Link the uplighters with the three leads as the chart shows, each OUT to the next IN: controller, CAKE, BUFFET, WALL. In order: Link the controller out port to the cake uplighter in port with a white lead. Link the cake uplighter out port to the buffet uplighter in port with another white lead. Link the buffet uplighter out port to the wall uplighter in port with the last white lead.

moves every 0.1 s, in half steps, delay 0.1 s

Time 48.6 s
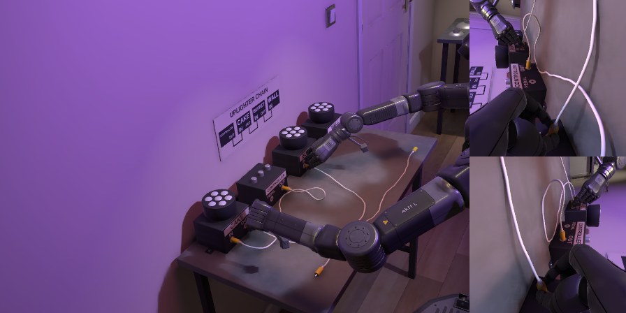C528 R544727632442572538445500416001t517536624i516558627m506545563r490543556l478541551e659678643 L486727550444572541441500420001t516464624i517442626m507455563r490457556l478459551e553683461

R491498516 L489496509
R488498516 L488496510
R489498517 L485496510
R491498516 L485498508
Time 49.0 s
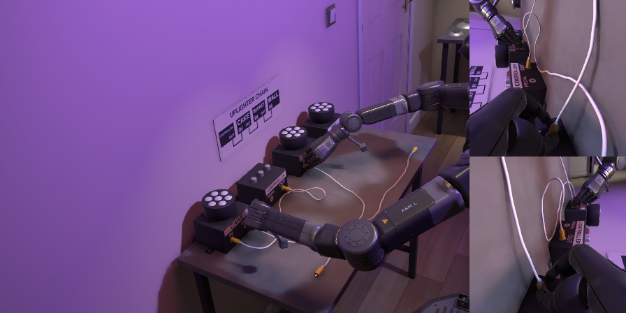C528 R543727633442572538445500416001t517536624i516558627m506545563r490543556l478541551e658678643 L485727550444572542440500420000t517464624i518442626m507455563r490457556l478459551e552683463

L488498507e495492511
R492498512 L492498509
R493500507 L495498506
R497500506 L497500503
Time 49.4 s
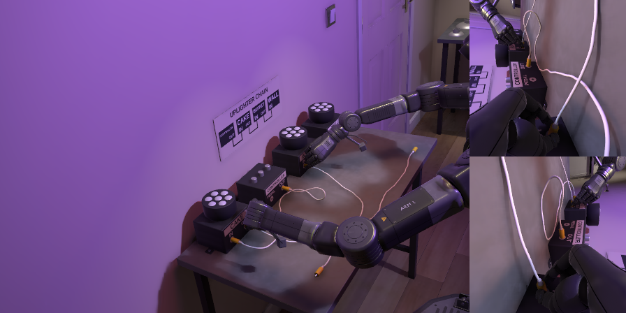C528 R543727633442572538445500416001t517536624i516558627m506545563r490543556l478541551e658678642 L484727551444572542440500420000t517464624i518442626m507455563r490457556l478459551e552682465

R500500503 L500500500
R503500500 L504500498
R504500498 L506500497
R506500497 L507500498
